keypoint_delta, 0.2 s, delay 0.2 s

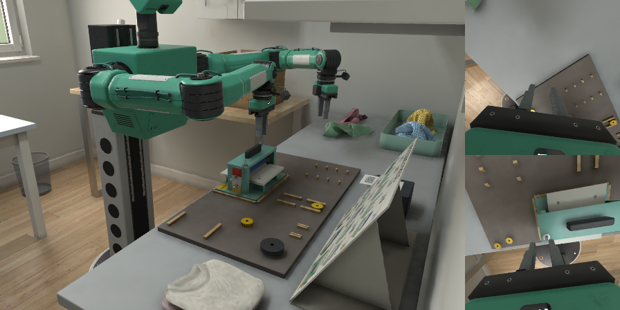R 103 383 1231, 1 100 0, -50 0 -87, 27. L 353 361 1400, -1 100 0, 24 0 -97, 32. Base. Camera 546, 0 36 93, 100 -1 0

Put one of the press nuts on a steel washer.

R531544592497500519499500483 L501501501
